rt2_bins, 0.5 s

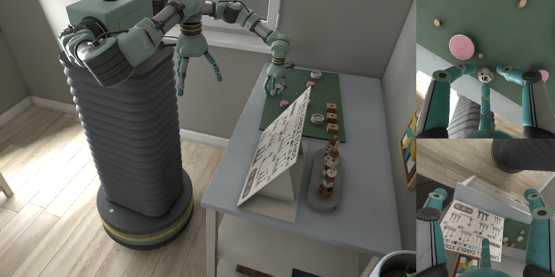R 424 -158 371, 0 0 -100, 0 100 0, 142, tips 0 -82 147, 71 41 147, -71 41 147. L 563 434 33, 0 0 -100, 98 -20 0, 46, tips 0 31 146, 27 -16 146, -26 -15 147. Base. Camera 828 -922 857, -32 69 -65, 91 42 0

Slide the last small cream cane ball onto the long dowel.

0 128 128 128 128 128 128 0 128 128 128 128 128 128 128 128 128 128 128 127 128 128 128 202 128 123 128 124 131 128 133 131 128 128 128 128
